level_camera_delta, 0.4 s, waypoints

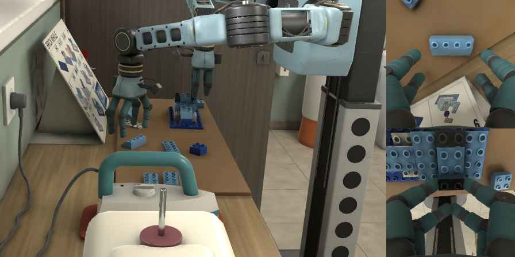R 48 419 1625, -1 100 5, -6 -5 100, 25, tips 19 -20 130, 19 21 131, -19 5 126, -19 -5 126. L -137 448 1349, -1 100 0, -51 0 -86, 76, tips 19 46 131, 19 -46 131, -19 -46 131, -19 45 131. Base. Camera 506, 2 31 95, 100 -6 0

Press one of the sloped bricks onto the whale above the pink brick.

R499510500499500500486t500527488i500458474m500478486r500521486 L500500500500500500501t500500500i500500500m500501500r500500500 B500500500
